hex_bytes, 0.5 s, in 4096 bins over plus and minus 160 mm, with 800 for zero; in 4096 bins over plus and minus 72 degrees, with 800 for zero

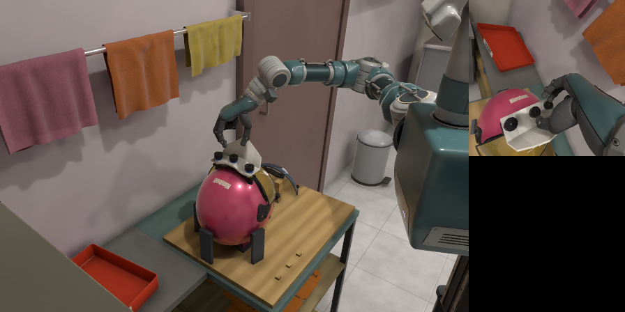R -3 498 951, -1 100 -1, -100 -1 -3, 37, tips 15 20 124, 24 71 125, 6 72 125, -10 40 67, -22 39 60. Base. Camera 1639, 0 50 87, 100 0 0

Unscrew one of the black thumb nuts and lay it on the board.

7DC7E08B18017F480DAF480180B8027F97F98068007FE7FF8008007F480A8067F0800800800
